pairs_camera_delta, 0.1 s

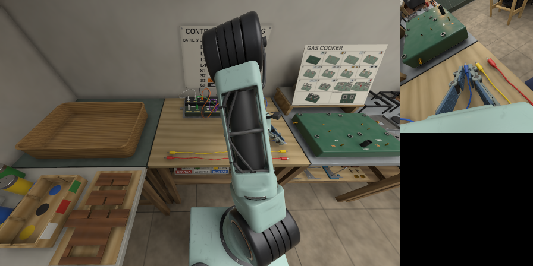R 395 34 656, 76 56 33, -30 75 -59, 12. Base. Camera 565, 0 -65 -76

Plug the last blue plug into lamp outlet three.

position x=-6 y=-33 z=-11 rotation rx=+5.5 ry=-0.1 rz=+6.0 grip=-12 | base forward=+0 left=+0 turn_left=+0.0
